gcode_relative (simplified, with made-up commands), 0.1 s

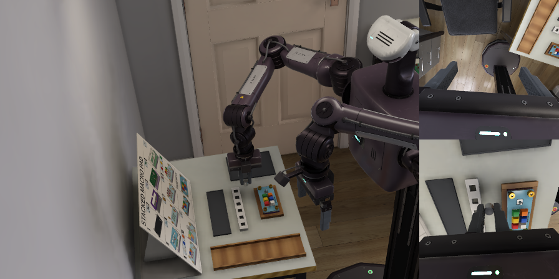R 397 -314 83, 1 0 -100, -98 22 -1, 16. L 402 192 443, 0 0 -100, 0 -100 0, 110. Base. Camera 877 1077 1532, -20 -74 -65, -94 33 -9

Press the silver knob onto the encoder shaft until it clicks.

T1 G91 G1 X-17.1 Y7.5 Z-2.5 A0.0 B0.0 C0.0 S0.0
